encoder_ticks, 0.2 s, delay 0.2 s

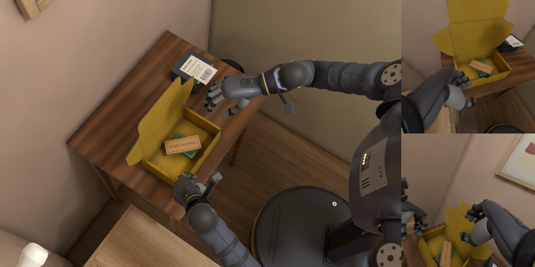R joints 36 27 -25 135 23 -83 40, 522 -97 315, 45 30 -84, 85 16 51, 34, tips 15 22 124, 21 72 125, 4 71 125, -13 72 122, -27 74 109. L joints 34 21 -27 98 56 -81 29, 537 54 135, -31 -47 -83, -93 35 15, 29, tips 15 -25 124, 21 -69 125, 4 -69 125, -12 -70 122, -27 -72 109. Torso joints 719. Base. Camera 493 411 1264, 6 -41 -91, -98 -21 3
2458,2360,1758,3583,2314,1101,2502,34,15,22,124,21,72,125,4,71,125,-13,72,122,-27,74,109,2438,2291,1736,3165,2683,1129,2380,29,15,-25,124,21,-69,125,4,-69,125,-12,-70,122,-27,-72,109,719,0,0,2048

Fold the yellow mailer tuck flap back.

2456,2309,1693,3514,2032,1122,2555,34,15,21,124,21,72,125,4,71,125,-13,72,122,-27,74,109,2544,2187,1649,2959,2639,1157,2339,30,15,-25,124,21,-69,125,4,-69,125,-12,-70,122,-27,-72,109,718,0,0,2048
